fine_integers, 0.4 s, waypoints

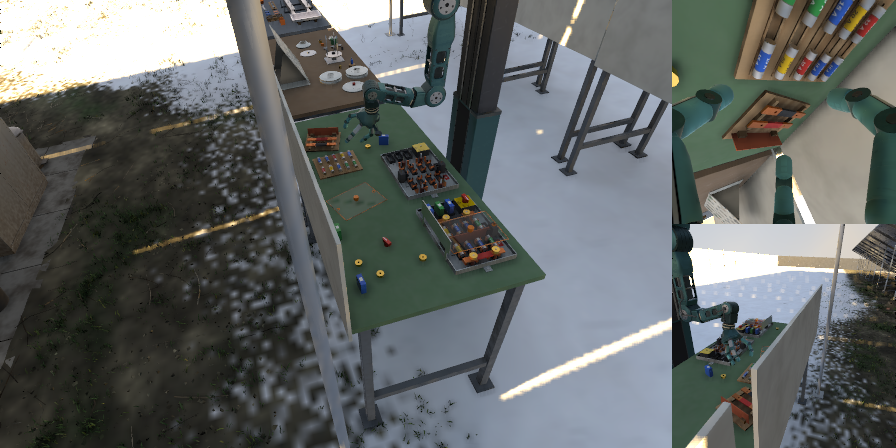R 422 -68 961, 59 -26 -77, 79 0 61, 93, tips 0 -59 153, 45 26 153, -45 26 153. Base. Camera 720 1444 1890, -8 -72 -69, -98 20 -9
42185,-6766,96085,18345,16734,3674,9276,0,-5935,15288,4532,2617,15284,-4534,2618,15284,0,0,0

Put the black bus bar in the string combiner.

44226,-8584,95573,24718,9765,4330,6023,0,-4531,15288,2841,1675,15289,-2842,1676,15288,3,0,2
